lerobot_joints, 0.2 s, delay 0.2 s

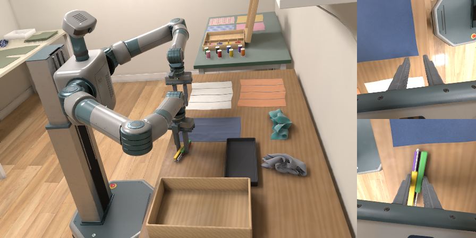R joints 88 45 -96 124 85 -85 7, 490 -194 13, 0 0 -100, 95 -30 0, 28. L joints 102 31 -98 124 97 -83 -2, 472 96 99, 0 0 -100, -100 6 0, 35. Torso joints 607. Base. Camera 711 -1421 895, -15 85 -50, 99 10 -13
{"right_j1.pos": 88.1, "right_j2.pos": 44.7, "right_j3.pos": -96.0, "right_j4.pos": 124.4, "right_j5.pos": 84.7, "right_j6.pos": -84.7, "right_j7.pos": 7.5, "right_grip.pos": 22, "left_j1.pos": 101.9, "left_j2.pos": 31.1, "left_j3.pos": -97.9, "left_j4.pos": 124.3, "left_j5.pos": 97.2, "left_j6.pos": -82.7, "left_j7.pos": -1.5, "left_grip.pos": 28, "t1.pos": 606.5, "forward.pos": 0.0, "left.pos": 0.0, "turn_left.pos": 0.0}

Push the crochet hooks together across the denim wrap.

{"right_j1.pos": 89.2, "right_j2.pos": 44.4, "right_j3.pos": -95.1, "right_j4.pos": 124.5, "right_j5.pos": 86.3, "right_j6.pos": -85.6, "right_j7.pos": 7.8, "right_grip.pos": 18, "left_j1.pos": 101.9, "left_j2.pos": 32.3, "left_j3.pos": -97.9, "left_j4.pos": 124.7, "left_j5.pos": 97.1, "left_j6.pos": -82.9, "left_j7.pos": -2.3, "left_grip.pos": 28, "t1.pos": 606.6, "forward.pos": -0.1, "left.pos": -0.2, "turn_left.pos": 0.0}
